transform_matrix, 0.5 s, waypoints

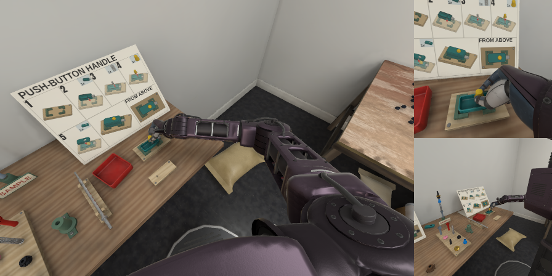R 544 71 819, 1 62 -78, 100 -1 0, 4, tips 13 28 104, 13 51 105, 6 38 52, -8 35 47, -18 35 43. Base. Head -18 55. Camera 120 -24 1348, 54 -18 -82, -31 -95 0
matrix: 0.002 1.000 0.007 0.544 0.782 -0.006 0.623 0.071 0.623 0.004 -0.782 0.819; gripper: 0.004; thumb: 0.013 0.028 0.104; index: 0.013 0.051 0.105; middle: 0.006 0.038 0.052; ring: -0.008 0.035 0.047; little: -0.018 0.035 0.043
base: 0.000 0.000 0.000
head: -0.314 0.961

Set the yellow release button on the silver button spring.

matrix: 0.004 1.000 0.009 0.544 0.784 -0.008 0.621 0.071 0.621 0.005 -0.784 0.809; gripper: 0.000; thumb: 0.014 0.037 0.101; index: 0.014 0.042 0.102; middle: 0.006 0.038 0.053; ring: -0.008 0.034 0.048
base: 0.000 0.000 0.001
head: -0.312 0.961
